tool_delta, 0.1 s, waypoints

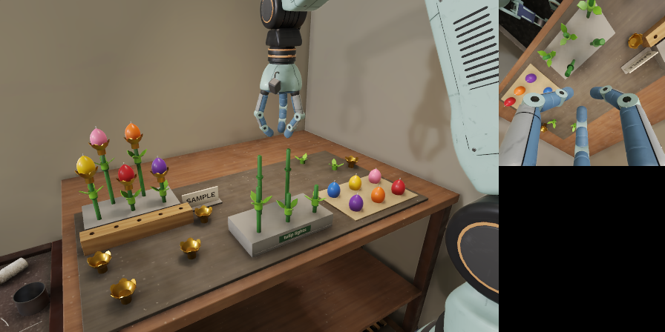R 67 224 701, -1 100 0, -72 0 69, 30, tips 0 -23 147, 20 12 147, -20 11 147. Base. Camera 452, -1 41 91, 100 2 0

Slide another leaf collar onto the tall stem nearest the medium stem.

R473512505500499492501t500500500i500500499m500500499 B500500500
